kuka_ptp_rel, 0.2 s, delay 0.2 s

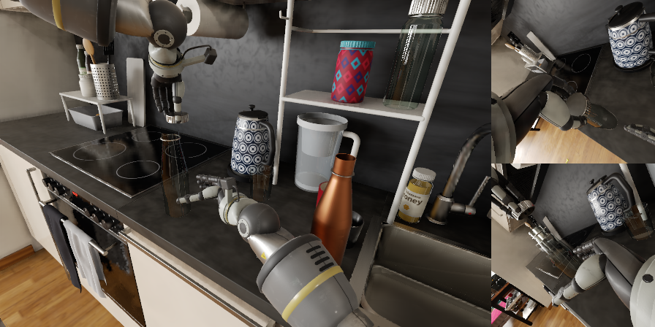R joints 53 5 -65 89 -125 21 -107, 505 274 135, -32 93 -16, 94 33 0, 81, tips 13 -10 103, 18 89 104, 3 90 105, -11 90 102, -24 88 86. L joints -18 133 27 109 87 -75 97, 550 352 283, 0 0 -100, -61 -79 0, 42, tips 13 -13 105, 18 -68 105, 3 -67 105, -10 -58 102, -23 -61 92. Torso joints 266. Camera 163 -94 433, 76 50 -43, 56 -83 3

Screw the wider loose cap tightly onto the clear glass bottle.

R: PTP_REL {A1 1.45, A2 -3.47, A3 -1.43, A4 -7.19, A5 -3.07, A6 -6.22, A7 4.69}
L: PTP_REL {A1 -0.70, A2 -0.08, A3 -0.66, A4 -0.65, A5 -0.35, A6 -0.07, A7 1.00}
L: GRIP(26.1)
